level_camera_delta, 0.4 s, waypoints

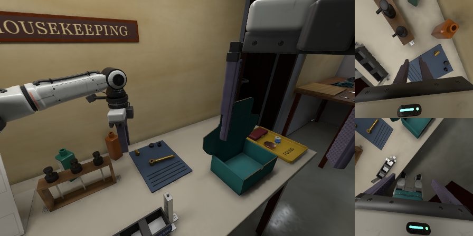R 141 129 178, 0 100 0, 90 0 -43, 128. L -200 360 471, -1 100 -1, -16 1 99, 34. Base. Camera 521, 0 45 89, 100 0 0

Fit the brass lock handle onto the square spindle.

R500500500500500500500 L584604558500492501500 B500500500
